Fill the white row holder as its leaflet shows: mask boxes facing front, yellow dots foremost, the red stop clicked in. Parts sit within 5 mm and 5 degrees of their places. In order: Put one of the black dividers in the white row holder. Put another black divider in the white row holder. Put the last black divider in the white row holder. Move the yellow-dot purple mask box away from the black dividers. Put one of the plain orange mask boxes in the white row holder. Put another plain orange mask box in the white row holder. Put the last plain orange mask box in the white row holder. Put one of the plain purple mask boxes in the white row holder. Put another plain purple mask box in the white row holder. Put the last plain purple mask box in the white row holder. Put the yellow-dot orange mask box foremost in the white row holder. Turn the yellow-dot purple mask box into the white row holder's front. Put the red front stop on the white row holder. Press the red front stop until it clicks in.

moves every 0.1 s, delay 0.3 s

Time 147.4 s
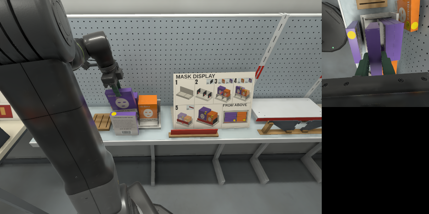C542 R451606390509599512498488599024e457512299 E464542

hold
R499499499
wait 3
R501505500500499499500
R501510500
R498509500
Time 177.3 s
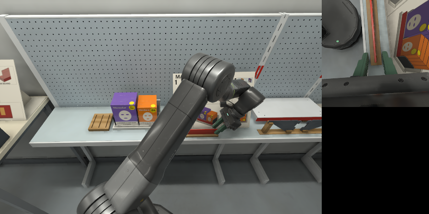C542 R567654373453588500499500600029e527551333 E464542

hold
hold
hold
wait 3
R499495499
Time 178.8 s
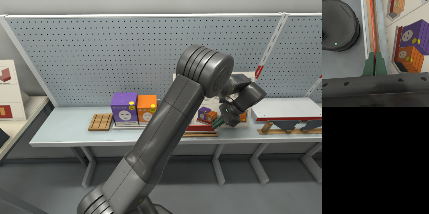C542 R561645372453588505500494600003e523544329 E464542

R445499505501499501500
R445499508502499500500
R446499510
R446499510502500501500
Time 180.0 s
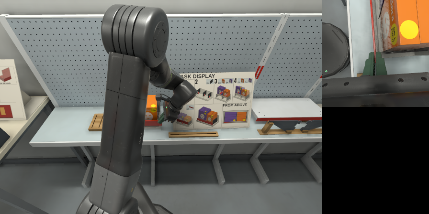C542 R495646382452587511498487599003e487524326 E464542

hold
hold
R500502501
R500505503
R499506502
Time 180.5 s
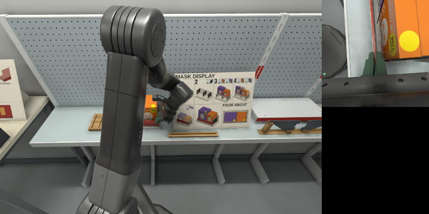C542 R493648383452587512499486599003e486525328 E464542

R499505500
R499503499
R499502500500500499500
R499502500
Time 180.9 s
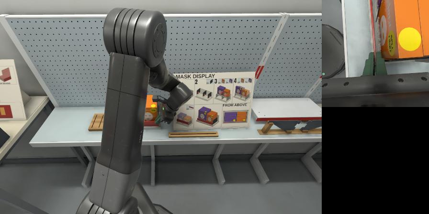C542 R493650384452587512499486599003e487526330 E464542

R499502500
hold
hold
hold
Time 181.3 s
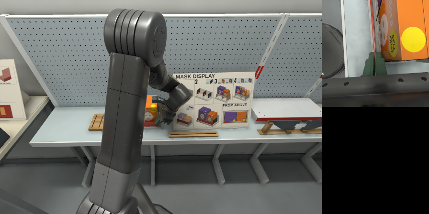C542 R493652384453587512499486599003e487526330 E464542

R500500499500500500515
R500500498500500500506
hold
hold
hold
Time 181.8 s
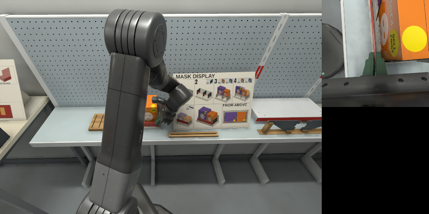C542 R493652384453587512499486599003e487526331 E464542

hold
R502494499
R505489497
R505488494
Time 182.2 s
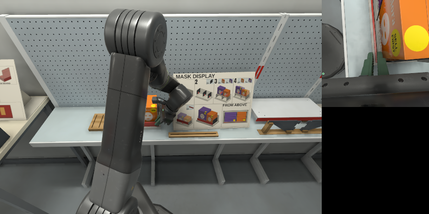C542 R493652384453587512499486599008e487526330 E464542

R504490491
R502494492
R500497497
hold
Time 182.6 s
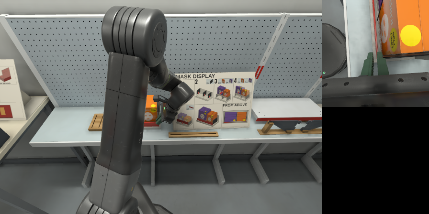C542 R494648382453587512499486599008e487525328 E464542

hold
R495500494501501497540
R490501489501501495540
R485501484502501493540
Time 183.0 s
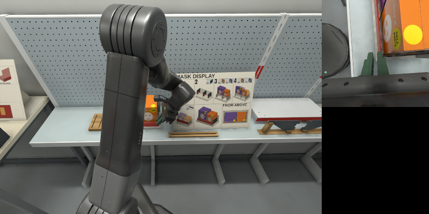C542 R495647381453587512499486599008e486524326 E464542

R482501484503502491540
R479501487503502489540
R478502492502502489533
R478503498502502489500
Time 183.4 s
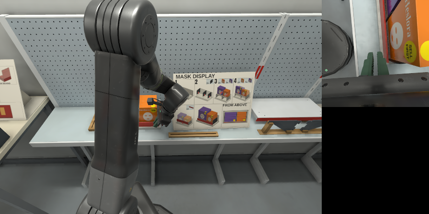C542 R490648377460591514499484599016e482521322 E464542

R478504501503503489500
R477503501503503489500
R477502501503502489500
R478502501503502489500
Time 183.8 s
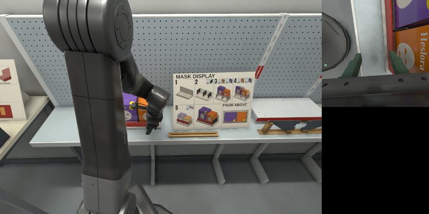C542 R481649374476595519499481598060e472517316 E464542

R479503502504502489500
R484504503503502492500
R489505503502501495500
R495506502
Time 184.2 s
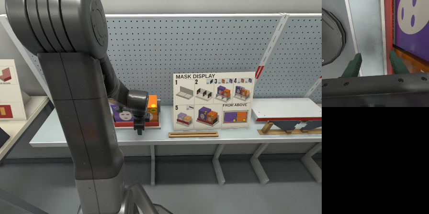C542 R472650375493597523499477597060e463515313 E464542

R498506500
R500506499
R500505499
hold
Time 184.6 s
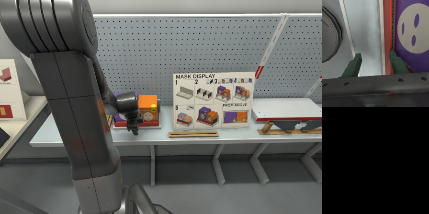C542 R468653377500597526498474597060e458516315 E464542

hold
R500496492
R500487483
R500474472
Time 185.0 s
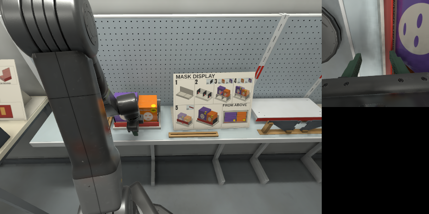C542 R468654377500596527499473596060e458517317 E464542

R501466466498500500500
R501459469496500500500
R500455477494500500500
R500454482493500500500
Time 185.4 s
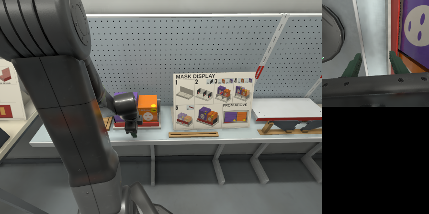C542 R468646368500597526499474597060e459513306 E464542

R500456485493500500500
R499465489494500500500
R499476493496500500500
R499488497
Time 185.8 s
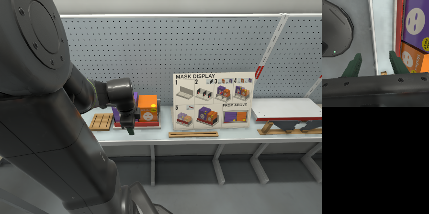C542 R468627358500598518499482598060e464509281 E464542

hold
R500500500
hold
hold
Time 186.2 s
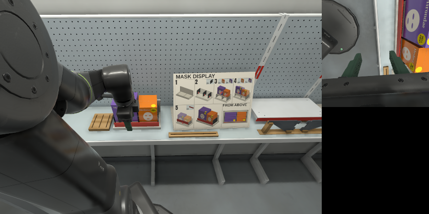C542 R468618356500599514499486599060e465509271 E464542

hold
hold
R500500500
hold
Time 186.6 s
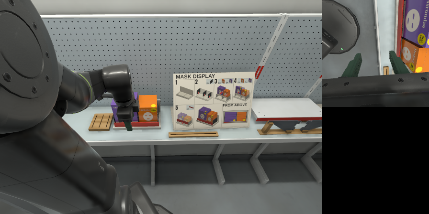C542 R468618356500599513499487599060e465509271 E464542

hold
hold
hold
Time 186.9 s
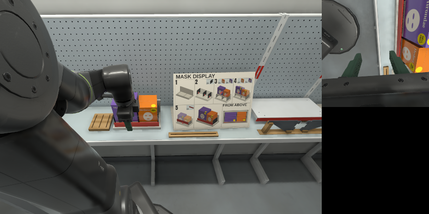C542 R468618356500599513499487599060e465509271 E464542

hold
hold
hold
R500500500
done
